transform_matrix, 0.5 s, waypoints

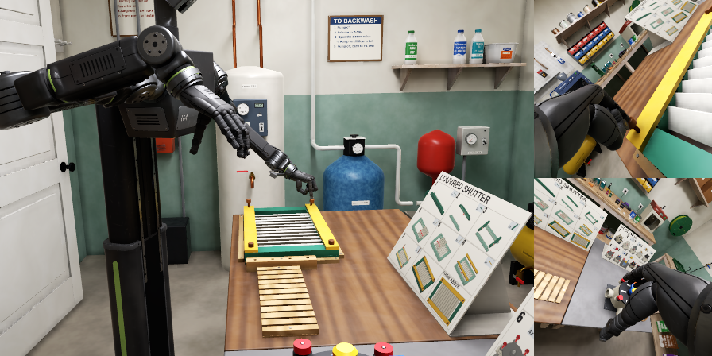R 397 -443 413, 0 0 -100, 100 0 0, 81, tips 13 -10 103, 18 89 104, 3 90 105, -11 90 102, -24 88 86. L 332 508 79, 35 -5 -93, -93 13 -35, 0, tips 18 -37 68, 14 -44 106, 5 -37 62, -8 -34 56, -19 -32 50. Base. Camera 747 -1185 539, -32 92 -21, 94 33 -2
right matrix: 0.000 1.000 0.000 0.397 1.000 0.000 0.002 -0.443 0.002 0.000 -1.000 0.413; gripper: 0.081; thumb: 0.013 -0.010 0.103; index: 0.018 0.089 0.104; middle: 0.003 0.090 0.105; ring: -0.011 0.090 0.102; little: -0.024 0.088 0.086
left matrix: -0.137 -0.926 0.351 0.332 -0.991 0.127 -0.052 0.508 0.004 -0.355 -0.935 0.079; gripper: 0.000; thumb: 0.018 -0.037 0.068; index: 0.014 -0.044 0.106; middle: 0.005 -0.037 0.062; ring: -0.008 -0.034 0.056; little: -0.019 -0.032 0.050
base: 0.000 0.000 0.000

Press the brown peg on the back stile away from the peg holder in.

right matrix: 0.000 1.000 -0.002 0.400 1.000 0.000 -0.001 -0.438 -0.001 -0.002 -1.000 0.414
left matrix: -0.134 -0.936 0.326 0.331 -0.991 0.125 -0.048 0.510 0.004 -0.329 -0.944 0.100; index: 0.015 -0.037 0.103; ring: -0.008 -0.034 0.055
